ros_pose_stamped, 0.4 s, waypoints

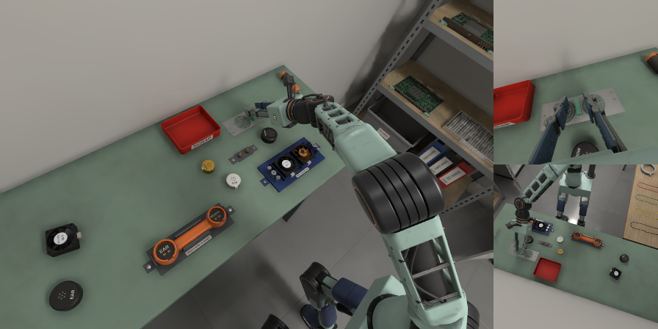R 710 -215 54, 74 -8 -66, -11 -99 1, 36. Base. Camera 366 335 722, 27 -47 -84, -71 -68 15
pose: {position: {x: 0.7097, y: -0.2145, z: 0.0544}, orientation: {x: 0.911, y: -0.047, z: 0.410, w: 0.025}}
gripper: {position: 0.0355}
base: {forward: 0.0000, left: 0.0000, turn_left: 0.000}

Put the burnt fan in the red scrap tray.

pose: {position: {x: 0.6333, y: -0.2152, z: 0.0899}, orientation: {x: 0.910, y: -0.047, z: 0.410, w: 0.025}}
gripper: {position: 0.0635}
